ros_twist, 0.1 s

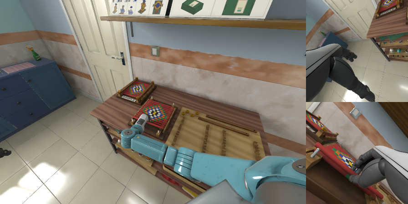R 560 -159 868, 36 -42 -83, 55 -62 56, 8, tips 15 35 124, 24 58 125, 6 58 125. L 367 336 1105, 0 0 -100, -100 0 0, 96, tips 15 12 123, 21 -106 124, 4 -106 125. Base. Head -22 41. Camera 127 -31 1432, 70 -28 -65, -37 -93 0

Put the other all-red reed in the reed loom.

right_twist: {linear: {x: -0.012, y: -0.005, z: -0.031}, angular: {x: 0.08, y: -0.03, z: 0.00}}
right_gripper: {position: 0.000}
right_thumb: {thumb_x: 0.000, thumb_y: 0.000, thumb_z: 0.000}
right_index: {index_x: 0.000, index_y: 0.000, index_z: 0.000}
right_middle: {middle_x: 0.000, middle_y: 0.000, middle_z: 0.000}
left_twist: {linear: {x: 0.000, y: 0.000, z: 0.000}, angular: {x: 0.00, y: 0.00, z: 0.00}}
left_gripper: {position: 0.096}
left_thumb: {thumb_x: 0.000, thumb_y: 0.000, thumb_z: 0.000}
left_index: {index_x: 0.000, index_y: 0.000, index_z: 0.000}
left_middle: {middle_x: 0.000, middle_y: 0.000, middle_z: 0.000}
cmd_vel: {linear: {x: 0.000, y: 0.000}, angular: {z: 0.00}}
head: {pan: 0.00, tilt: 0.00}
